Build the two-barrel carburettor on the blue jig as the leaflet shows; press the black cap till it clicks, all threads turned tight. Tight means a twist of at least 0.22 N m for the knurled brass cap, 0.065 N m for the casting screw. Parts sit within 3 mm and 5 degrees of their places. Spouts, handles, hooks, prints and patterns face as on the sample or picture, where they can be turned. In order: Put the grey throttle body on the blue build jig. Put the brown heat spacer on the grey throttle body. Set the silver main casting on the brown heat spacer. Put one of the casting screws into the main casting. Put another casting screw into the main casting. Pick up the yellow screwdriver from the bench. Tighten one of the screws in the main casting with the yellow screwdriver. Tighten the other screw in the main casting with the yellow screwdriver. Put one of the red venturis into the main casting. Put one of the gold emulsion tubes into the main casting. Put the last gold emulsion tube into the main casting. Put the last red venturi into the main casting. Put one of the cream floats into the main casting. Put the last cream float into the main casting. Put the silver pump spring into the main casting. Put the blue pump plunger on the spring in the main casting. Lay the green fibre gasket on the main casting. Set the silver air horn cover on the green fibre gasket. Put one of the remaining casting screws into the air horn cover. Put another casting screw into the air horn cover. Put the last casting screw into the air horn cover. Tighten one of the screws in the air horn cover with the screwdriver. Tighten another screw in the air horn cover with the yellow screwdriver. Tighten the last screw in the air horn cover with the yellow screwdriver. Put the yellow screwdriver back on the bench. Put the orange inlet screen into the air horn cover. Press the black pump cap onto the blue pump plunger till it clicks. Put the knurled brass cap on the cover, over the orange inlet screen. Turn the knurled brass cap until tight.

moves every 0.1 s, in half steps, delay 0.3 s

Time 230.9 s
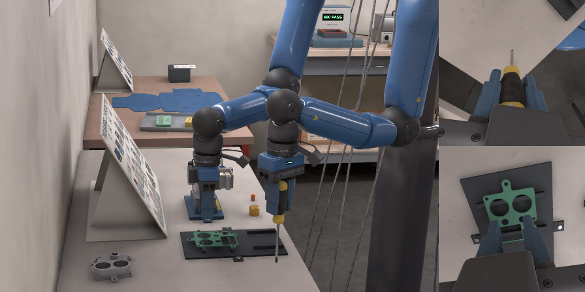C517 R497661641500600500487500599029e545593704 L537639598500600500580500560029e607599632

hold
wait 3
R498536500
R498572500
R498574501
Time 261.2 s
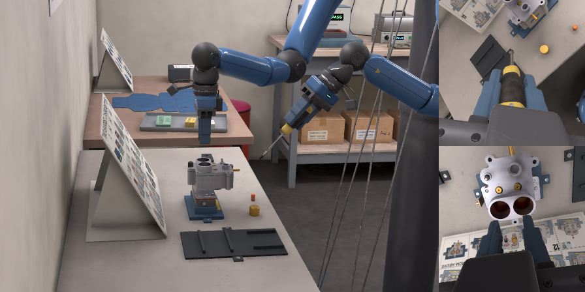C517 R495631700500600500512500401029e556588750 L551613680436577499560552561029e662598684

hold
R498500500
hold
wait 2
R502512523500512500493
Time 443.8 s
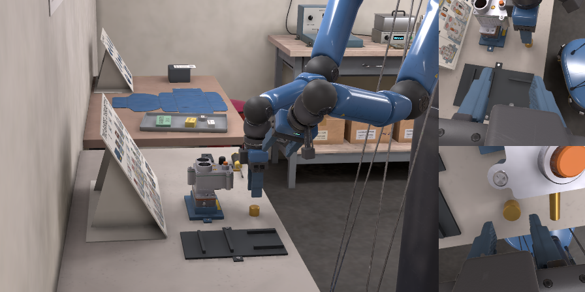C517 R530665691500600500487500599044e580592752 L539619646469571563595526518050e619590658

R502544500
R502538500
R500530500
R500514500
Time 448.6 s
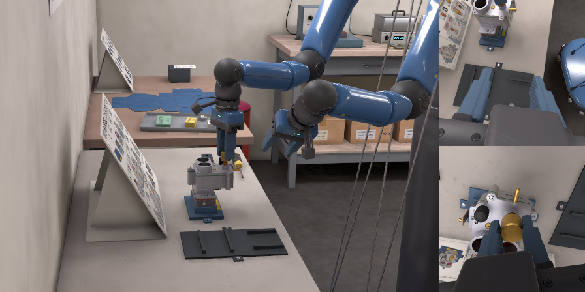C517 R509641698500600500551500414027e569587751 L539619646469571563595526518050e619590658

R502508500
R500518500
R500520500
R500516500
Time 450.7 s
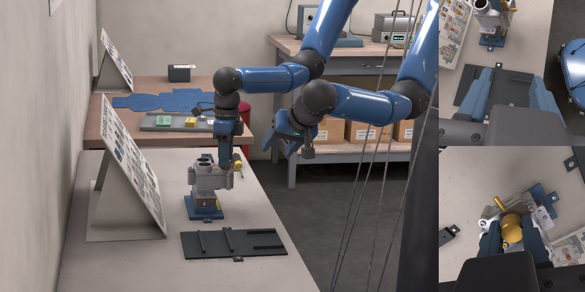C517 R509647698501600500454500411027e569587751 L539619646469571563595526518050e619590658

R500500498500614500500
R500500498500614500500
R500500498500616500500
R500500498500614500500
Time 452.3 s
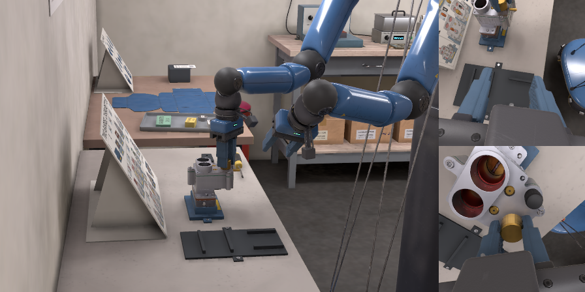C517 R510647698500600500572500569027e570588751 L539619646469571563595526518050e619590658

R500500502500614498500
R500500502500612500500
R500500502500596500500
R500500502500574500500
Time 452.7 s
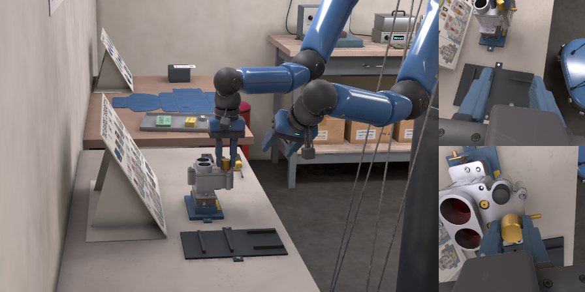C517 R509647698500600500599500490027e569587751 L539619646469571563595526518050e619590658

R501500502500542500500
hold
hold
R502500500500500498510
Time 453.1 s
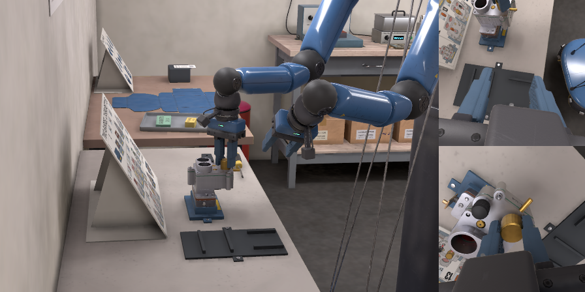C517 R509647698500600500580500440027e569587751 L539619646469571563595526518050e619590658

R502500500500500498508
hold
hold
R500500500
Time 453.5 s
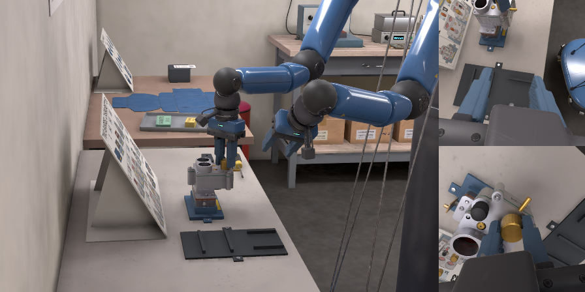C517 R509647698500600500578500438027e569587751 L539619646469571563595526518050e619590658

hold
R500498500500492500500
R500498500500452500500
R500498502500410500500
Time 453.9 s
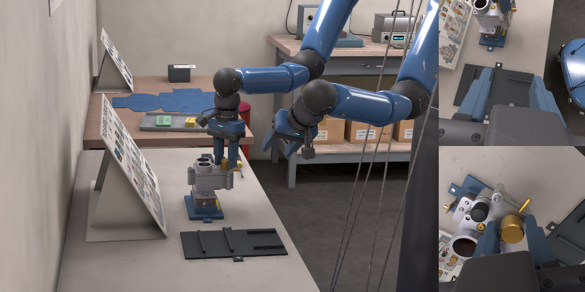C517 R510648698501600500579500438035e569587751 L539619646469571563595526518050e619590658

R500498502500392500500
R502500500498390500500
R502500500498390500500
R500498500500390500500
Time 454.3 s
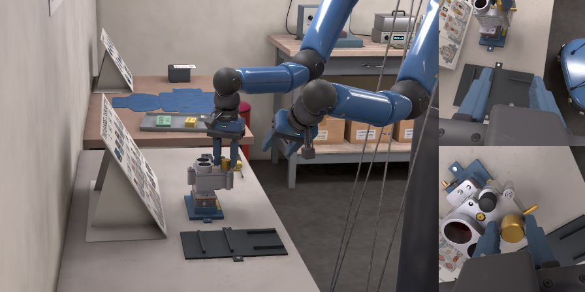C517 R509647698500600501598500479035e569587751 L539619646469571563595526518050e619590658

R500498500500388500500
R500500500500388500500
R500500500500390500500
R500500500500390500500
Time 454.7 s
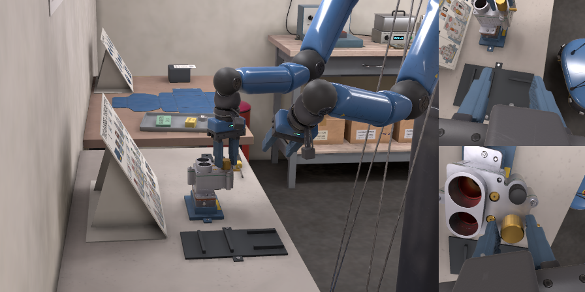C517 R510647698500600500574500567035e569587751 L539619646469571563595526518050e619590658

R500500500500388500500
R500498500500388500500
R500498500500390500500
R502500500500390500500
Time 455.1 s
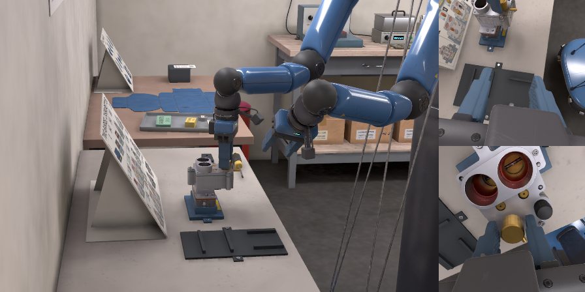C517 R509648698500600500498500600035e570587751 L539619646469571563595526518050e619590658

R502500500500388500500
R500500500500388500500
R500500500500390500500
R500498500500390500500
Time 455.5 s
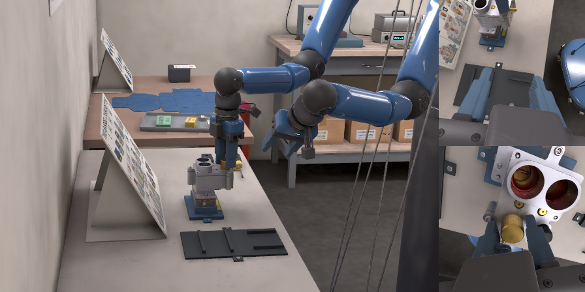C517 R510647698499600500432500573035e570588751 L539619646469571563595526518050e619590658

R500498500500388500500
R500500500500388500500
R500500500500390500500
R500498500500390500500
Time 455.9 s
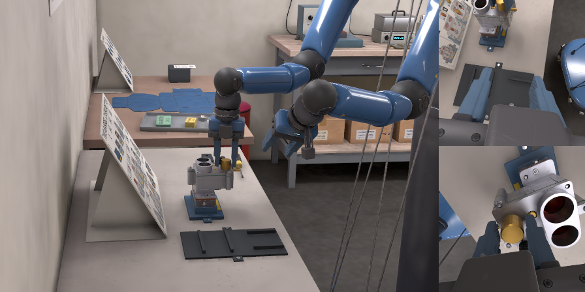C517 R509647698500600500401500486035e570588751 L539619646469571563595526518050e619590658

R501498502500388500500
R501500502500388500500
R500500500500390500500
R500500500500390500500
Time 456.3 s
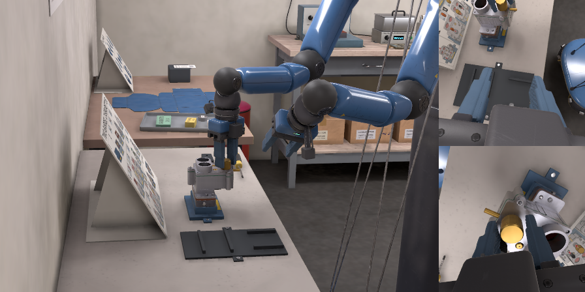C517 R509647698500600500444500417035e570588751 L539619646469571563595526518050e619590658

R500498500500390500500
R500498500500396500465
R500500500500434500500
hold
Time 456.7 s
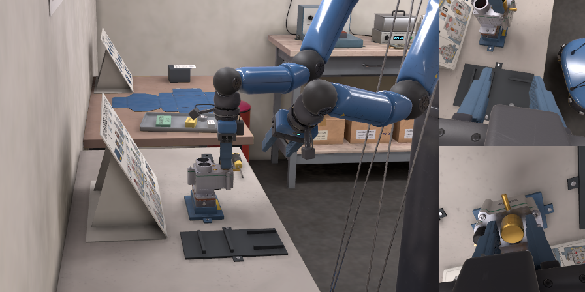C517 R509647698500600500514500401035e569587751 L539619646469571563595526518050e619590658

hold
hold
hold
hold
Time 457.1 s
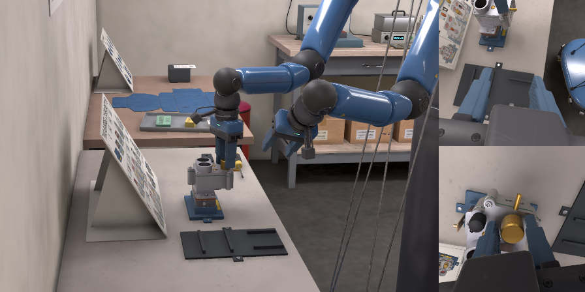C517 R509647698500600500552500414027e569587751 L539619646469571563595526518050e619590658

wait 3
R500500500500548500500
R500500500500596500500
R500500500500612500500
R500500500500614500500
R500500500500614500500
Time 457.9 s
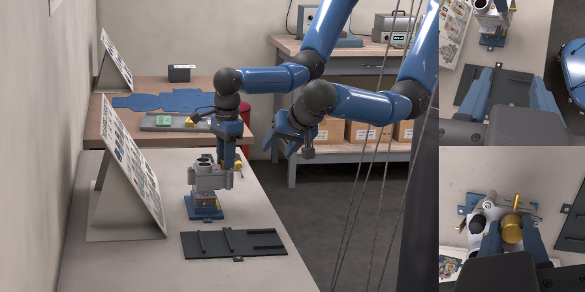C517 R509648698500600500528500404027e569587751 L539619646469571563595526518050e619590658

R500500500500614500500
R500500500500614500500
R500500500500616500500
R500500500500616500500
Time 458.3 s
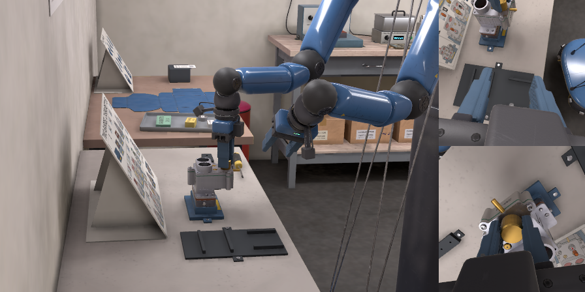C517 R509648698500600500446500416027e569587751 L539619646469571563595526518050e619590658

R500500500500614500500
R500500500500614500500
R500500500500614500500
R500500500500614500500
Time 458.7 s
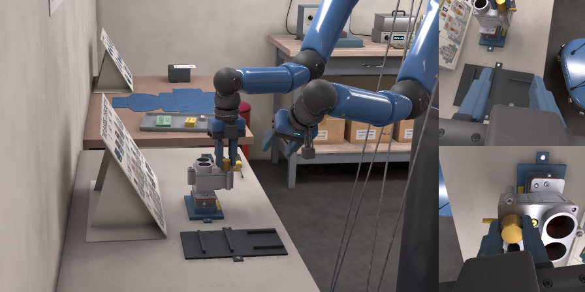C517 R509648698500600499403500477027e570588751 L539619646469571563595526518050e619590658

R500500500500614500500
R500500500500616500500
R500500500500616500500
R500500500500614500500
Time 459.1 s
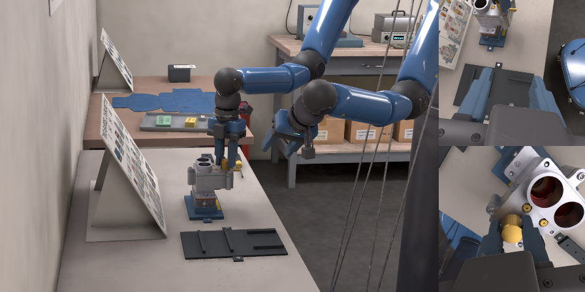C517 R510648698499600500426500568027e570588751 L539619646469571563595526518050e619590658

R500500500500614498500
R500500500500614498500
R500500500500614500500
R500500500500616500500
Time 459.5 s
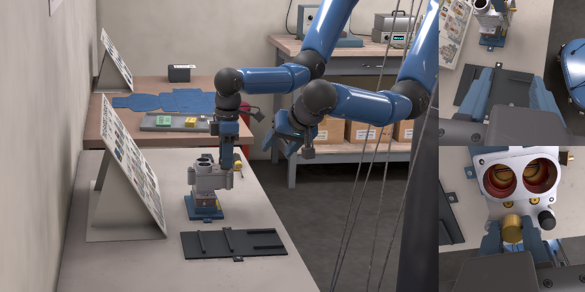C517 R510648698499600500504500600027e570588751 L539619646469571563595526518050e619590658

R500500500500616500500
R500500500500614500500
R500500500500614500500
R500500500500614500500
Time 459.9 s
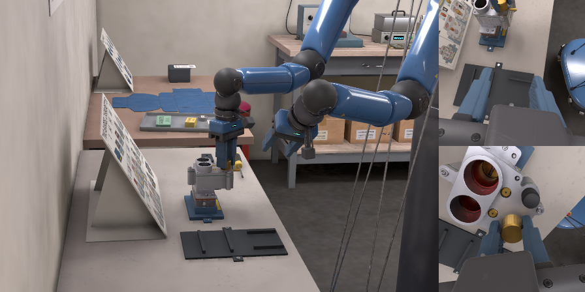C517 R510648698500600500572500569027e570588751 L539619646469571563595526518050e619590658

R500500500500612500500
R500500500500596500500
R500500500500572500500
R500500500500542498500
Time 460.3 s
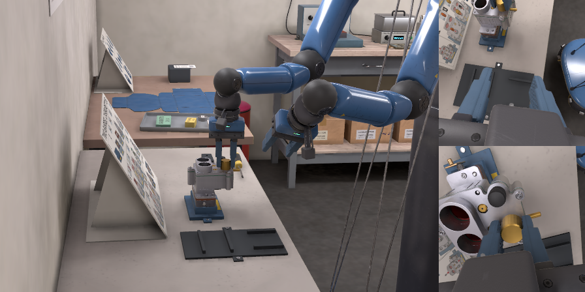C517 R509648698500600500598500479027e570588751 L539619646469571563595526518050e619590658

hold
R500500500500502500500
hold
R500500500500500500510
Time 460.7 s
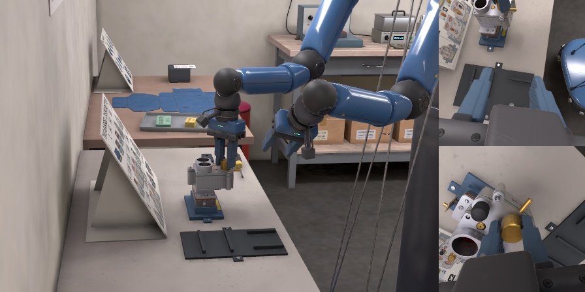C517 R509648698500600500579500438027e569587751 L539619646469571563595526518050e619590658

R500500500500500500509
hold
hold
R500500500500492500500
R502498500500452500500
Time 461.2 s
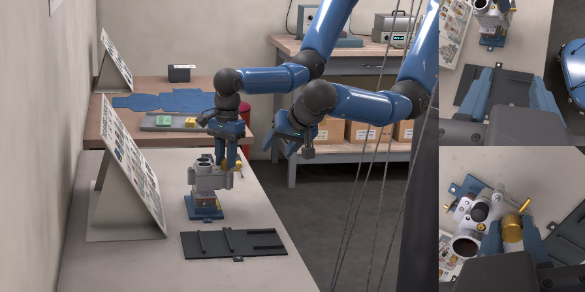C517 R509648698500600500579500438032e569587751 L539619646469571563595526518050e619590658

R502498500500412500500
R500498500500394500500
R500500500500388500500
R500500502500388500500
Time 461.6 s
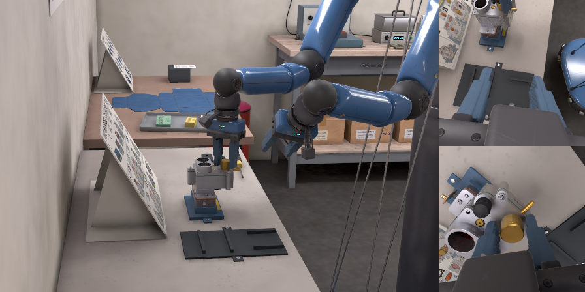C517 R510648698500600500591500459036e569587751 L539619646469571563595526518050e619590658

R500500502500388500500
R500498500500388500500
R502500500500390500500
R502500500500390500500
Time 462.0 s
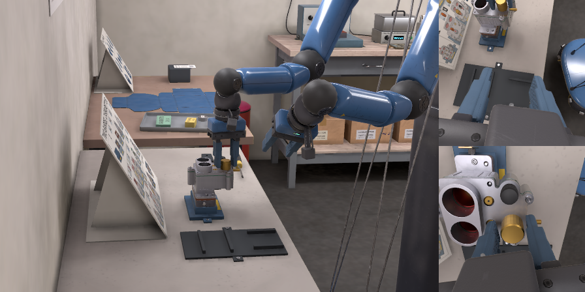C517 R509648698500600500586500551036e570587751 L539619646469571563595526518050e619590658

R500500500500390500500
R500498500500388498500
R500498500500388498500
R500500500500388500500
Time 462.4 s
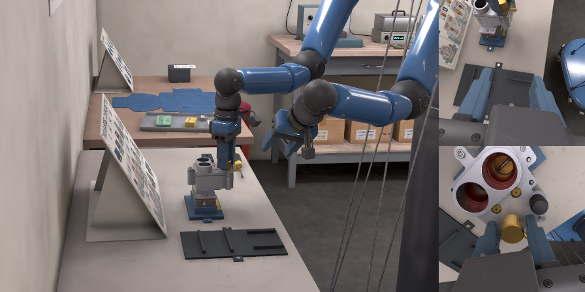C517 R510648698499600500520500598036e570588751 L539619646469571563595526518050e619590658

R500500500500390500500
R500500500500390500500
R500498500500388500500
R502498500500388500500
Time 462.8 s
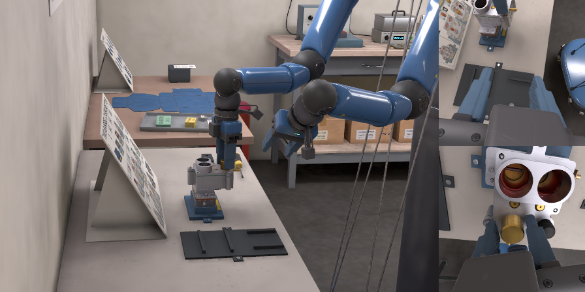C517 R509648698500600500440500580036e570587751 L539619646469571563595526518050e619590658

R502500500500390500500
R500500500500390500500
R500500500500388500500
R500500500500388500500
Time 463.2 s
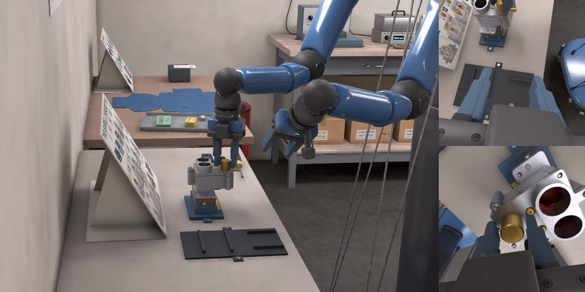C517 R510648698500600500400500508036e570588751 L539619646469571563595526518050e619590658

R500500500500390500500
R500498500500390500500
R500498500500388500500
R500498500500388500500
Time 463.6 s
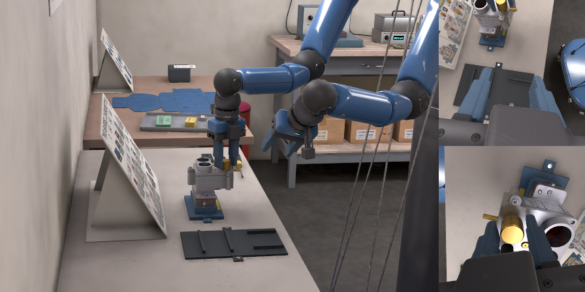C517 R509648698500600500428500431036e569587751 L539619646469571563595526518050e619590658

R502500500500390500500
R501500502500390500500
R500498502500396500464
R500498500500436500500
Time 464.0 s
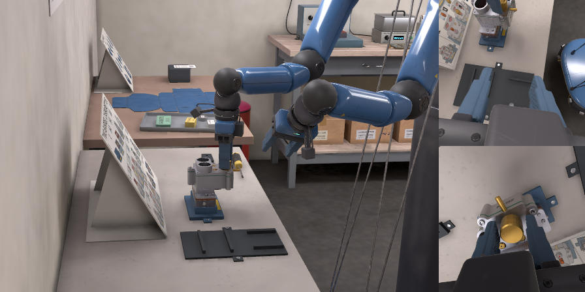C517 R509648698500600500494500400036e569587751 L539619646469571563595526518050e619590658

R500500500500478500500
hold
hold
hold
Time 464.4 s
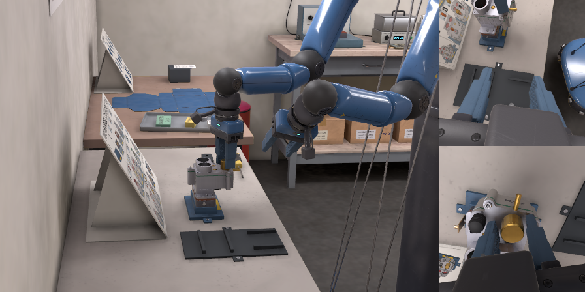C517 R510648698500600500552500414029e570587751 L539619646469571563595526518050e619590658

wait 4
R500500500500548500500
R500500500500596500500
R500500500500612500500
R500500500500614500500
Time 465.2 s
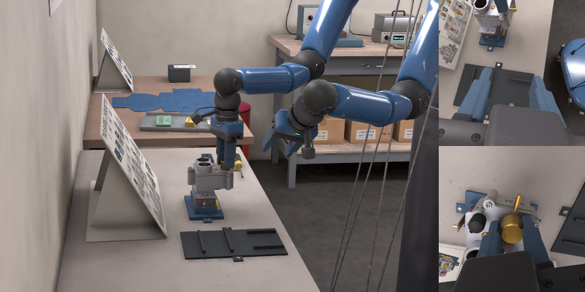C517 R510648698500600500547500412027e569587751 L539619646469571563595526518050e619590658

R500500500500614500500
R500500500500614500500
R500500500500614500500
R500500500500614500500
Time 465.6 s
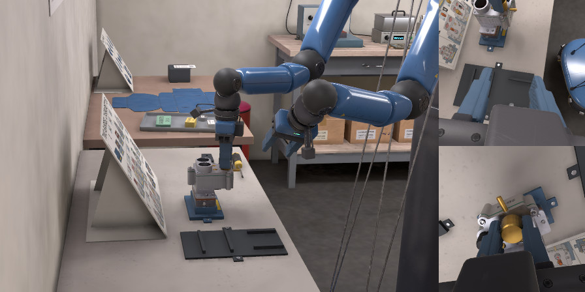C517 R510648698500600500475500403027e569587751 L539619646469571563595526518050e619590658

R500500500500614500500
R500500500500614500500
R500500500500614500500
R500500500500614500500
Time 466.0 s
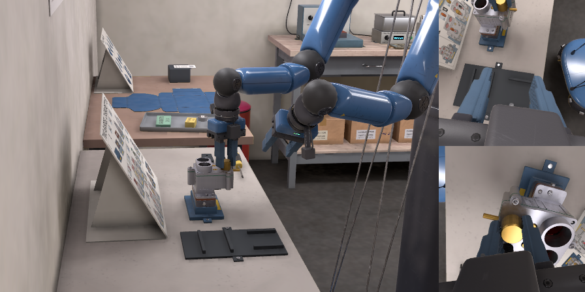C517 R510648698500600500406500466027e569588751 L539619646469571563595526518050e619590658

R500500500500614500500
R500500500500614500500
R500500500502614500500
R500500500502614500500
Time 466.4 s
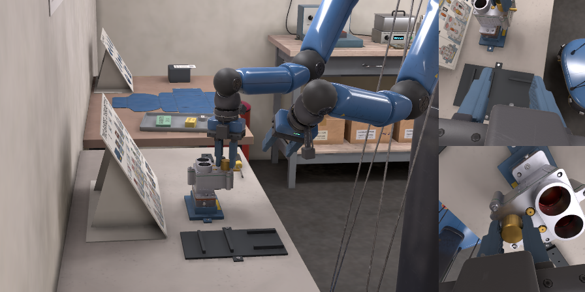C517 R510648698500600500413500549027e570588751 L539619646469571563595526518050e619590658

R500500500500614500500
R500500500500616500500
R500500500500616500500
R500500500500616500500
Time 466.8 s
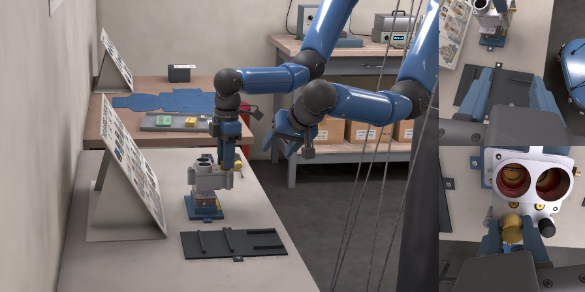C517 R509648698500600500481500598027e570588751 L539619646469571563595526518050e619590658

R500500500500618500500
R500500500500618500500
R500500500500616500500
R500500500502616500500
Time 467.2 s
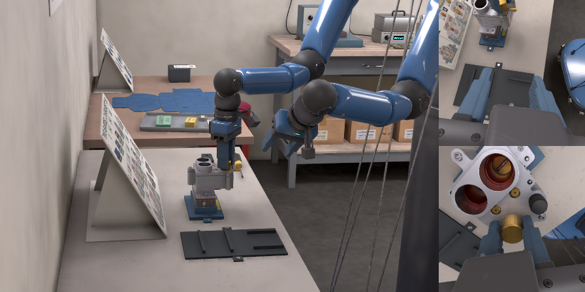C517 R509648698500600500553500585028e570588751 L539619646469571563595526518050e619590658

R500500500500616500500
R500500500500614500500
R500500500500594500500
R500500500500568500500
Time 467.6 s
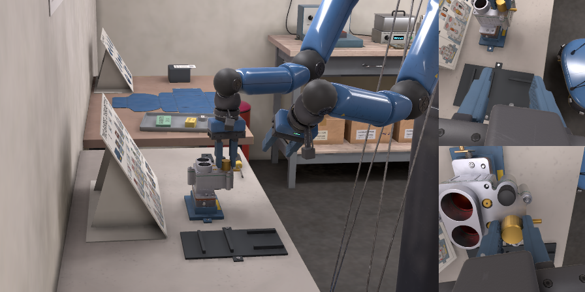C517 R509648698500600500600500504028e570587751 L539619646469571563595526518050e619590658

R500500500500544500500
R500500500500526500500
R500498500500514500500
hold
